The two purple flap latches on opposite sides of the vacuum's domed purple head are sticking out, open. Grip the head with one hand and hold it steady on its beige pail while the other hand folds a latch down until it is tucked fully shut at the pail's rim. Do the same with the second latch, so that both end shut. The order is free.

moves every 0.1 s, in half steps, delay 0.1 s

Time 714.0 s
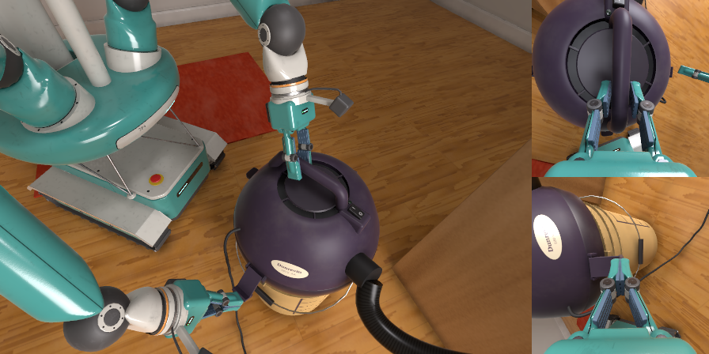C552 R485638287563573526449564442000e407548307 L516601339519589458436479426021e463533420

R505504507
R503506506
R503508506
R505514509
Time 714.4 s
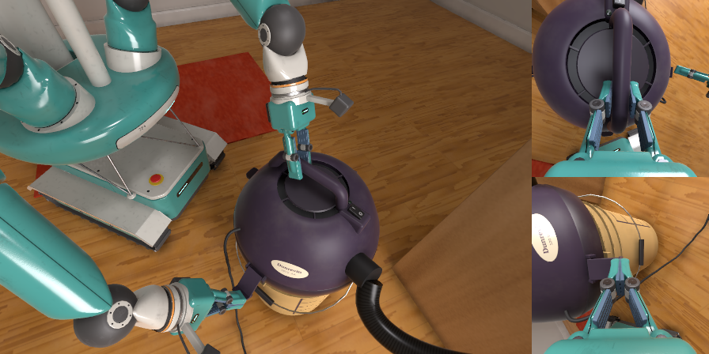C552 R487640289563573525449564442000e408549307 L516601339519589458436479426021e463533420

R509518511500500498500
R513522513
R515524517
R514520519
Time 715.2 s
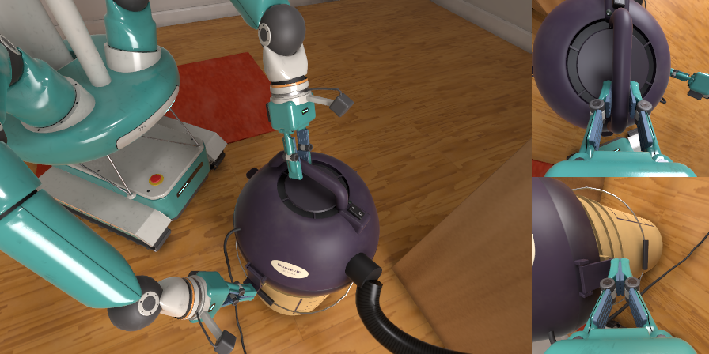C552 R491648294564573526450564442000e412555309 L516601339519589458436479427021e463533420

R511512515502500500500 L498494500500500500500
hold
hold
R503498510 L498494500500500500525
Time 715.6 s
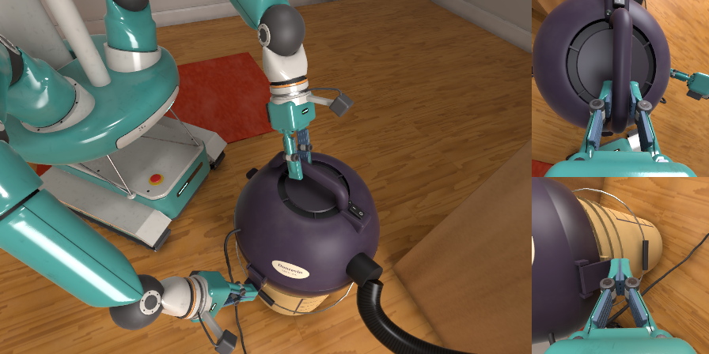C552 R492648294564573525450564442000e413555309 L516601339519589458436479426021e463533419

R496480502
R486452497498498502500
R477426488493500505500 L500496504
R480416498491500507500 L499482508
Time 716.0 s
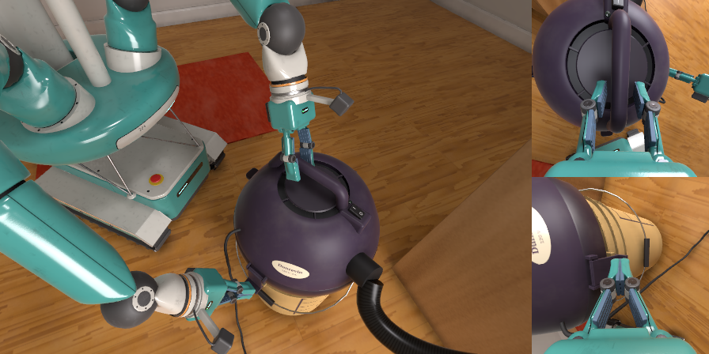C552 R490642294563574524449563441000e411551309 L516600338519589458436479426044e463533420

R487418509489500509540 L501464514
R494418520489500509540 L510446527496500500500
R497420528489500509540 L524442544492498501500
R501424536489500507540 L545460558486496501500
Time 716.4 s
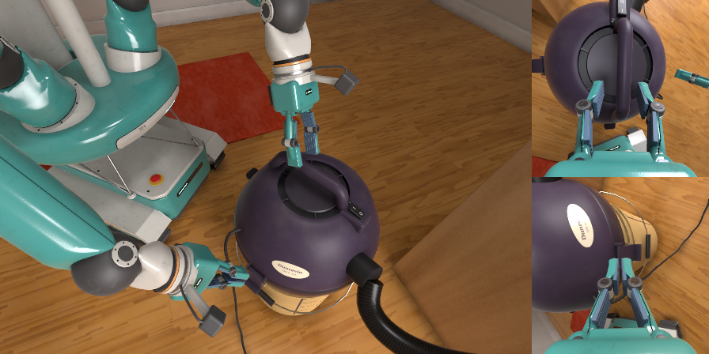C552 R488624296558579518445555437009e407534314 L518592343520588456436477426046e463529423

R507428539489500507540 L562490566484494501460
R510430543489500507532 L570518565482494500460
R514432547489500507500 L569534560482494500460
R516436550489502507500 L567544558482496500460
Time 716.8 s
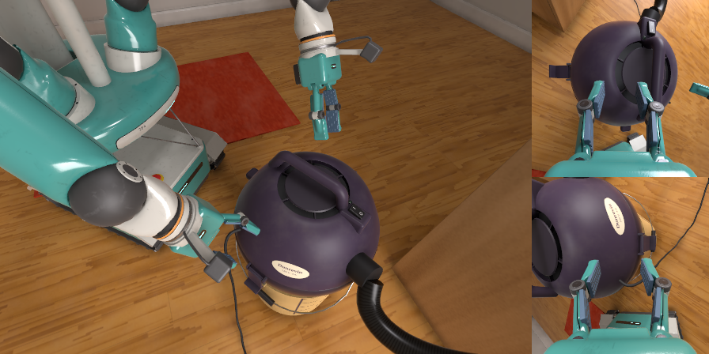C552 R489609305554584511443546432061e405520322 L532592357521582446439468427039e468525435

R517440552489502507500 L567548556482496500466
R521442554490502505500 L565552554482494500500
R525446556490500505500 L562556550482494500500
R527452559488500505500 L560560548482494498500
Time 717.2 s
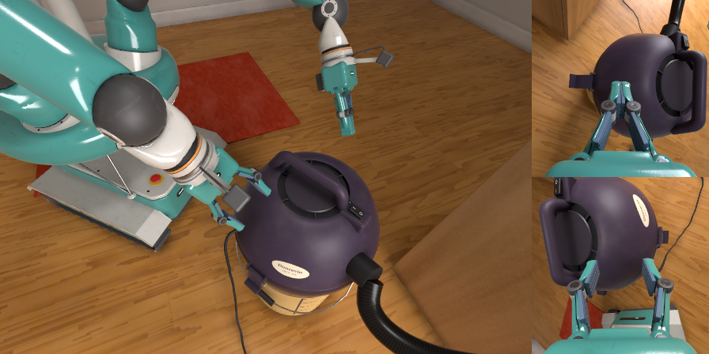C552 R494596317550586503440538430060e404511331 L546603369523574437442458430000e477533444

R531456561488502505500 L558564545482494498500
R536460564488502505500 L554568543482494500500
R541468562488502505500 L549574537482496500500
R541480558490502503500 L538574525484496499500
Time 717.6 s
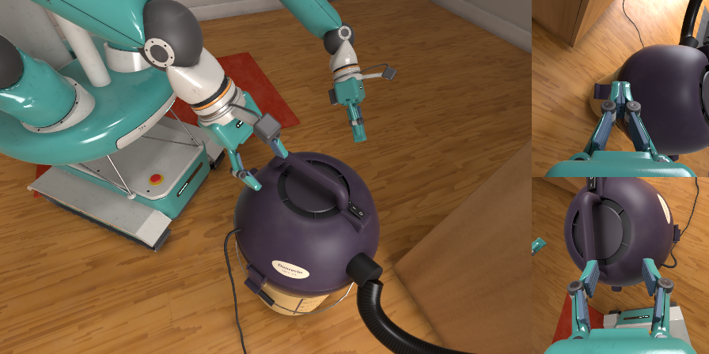C552 R501587330547588494438528427060e408507340 L559619378525565428446448434000e485548450

R540492550492502503500 L525570514486494499500
R533500537492502501500 L510554503488496499500
R524504524494502501500 L500538496492498499500
R511502513 L497516494496498500500
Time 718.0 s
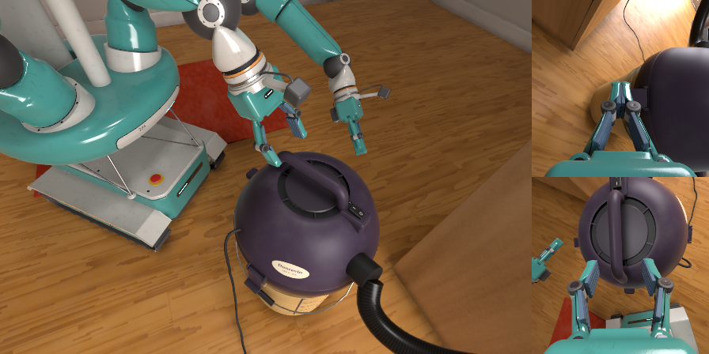C552 R509587340545589487436522426060e415508348 L563633381527557423447442438000e488566451

R504498504
hold
hold
L498498500
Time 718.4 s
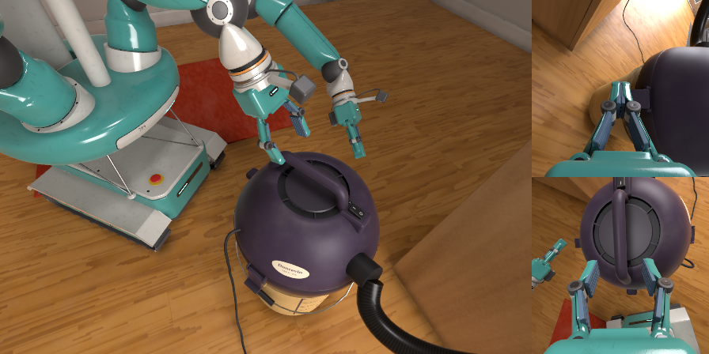C552 R510587341544589487436521426060e417509349 L563634380528556422447441438000e488568451

hold
R498496500
R498494500 L500496500
hold
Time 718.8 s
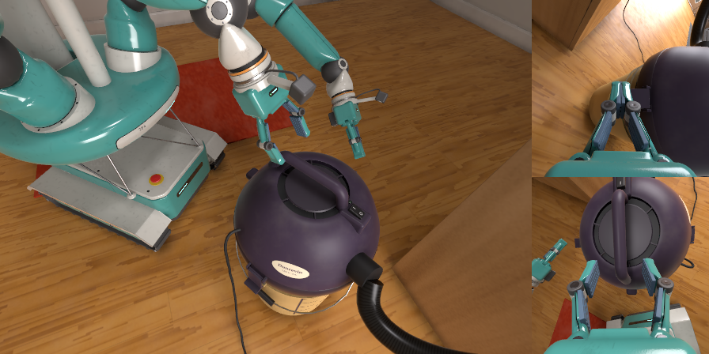C552 R510587341544589487436521426060e417509349 L563635380528556422447441438000e488568451

hold
hold
R506514499500500500482 L498498500
R516532497 L498502498
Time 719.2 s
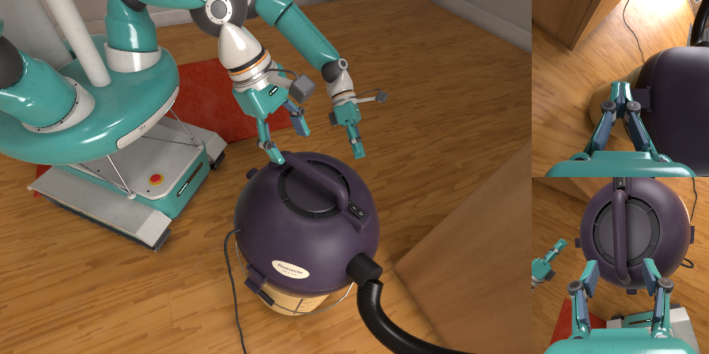C552 R510587341544589487436521426060e417509349 L563634380528556422447441438000e488568451

R523548494 L496506496
R525550492 L495506493
R521542494498498500500 L495504493
R516530497498498498460 L496506496498500500500
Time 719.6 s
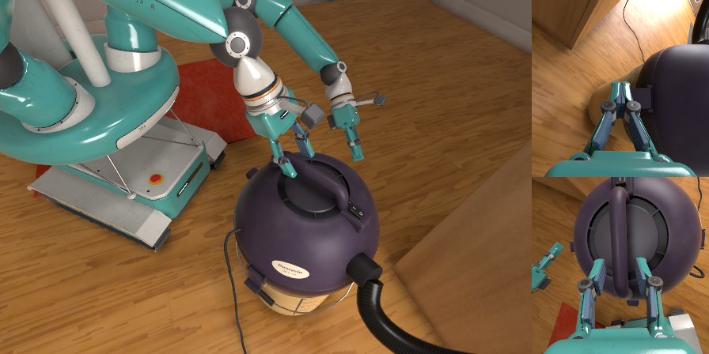C552 R515597339544589487436521426042e423515348 L562636379528557422447441438000e488569450

R508514499500500498460 L496506496
R500502498500500500463 L494506495
R498496500 L495506493
L495506493
